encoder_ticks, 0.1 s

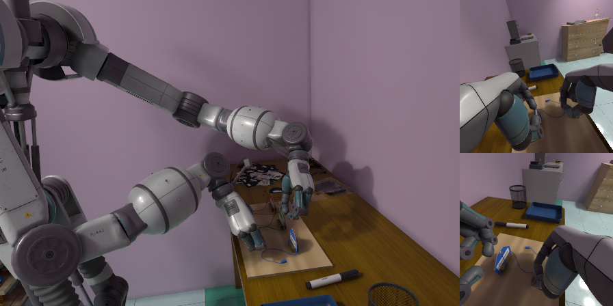R joints 27 16 -47 99 -13 -101 135, 610 -69 31, 42 18 -89, 13 -98 -14, 0, tips 24 49 133, 28 65 136, 9 56 78. L joints 59 23 -64 64 99 -63 -43, 689 -18 86, -33 -19 -92, -33 94 -8, 5, tips 24 -40 133, 27 -77 135, 9 -54 93. Torso joints 564. Base. Camera 606 -849 535, -8 96 -28, 99 6 -8
2352,2231,1508,3178,1896,895,3581,0,24,49,133,28,65,136,9,56,78,2724,2307,1321,2777,3176,1330,1560,5,24,-40,133,27,-77,135,9,-54,93,564,0,0,2048

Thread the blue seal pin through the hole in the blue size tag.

2346,2239,1457,3173,1838,868,3588,0,25,57,129,29,58,132,9,56,78,2734,2326,1303,2802,3160,1306,1591,4,24,-40,133,27,-76,135,9,-54,93,564,0,0,2048
